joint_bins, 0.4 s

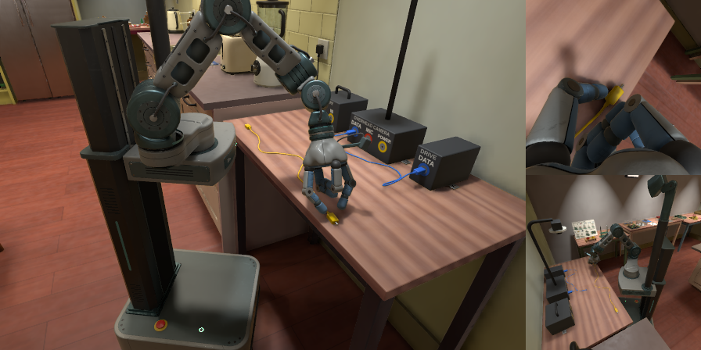R joints 96 -115 32 108 36 31 153, 465 -201 36, 21 -45 -87, -90 -43 0, 30, tips 0 -24 157, -23 0 94, 0 24 158, 16 0 122. Torso joints 574. Base. Camera 360 -829 482, -9 86 -51, 99 11 1

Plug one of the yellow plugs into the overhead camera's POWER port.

128 128 130 127 129 130 133 47 128 128 128 128 128 128 128 128 128 128 128 128 128 128 128 128
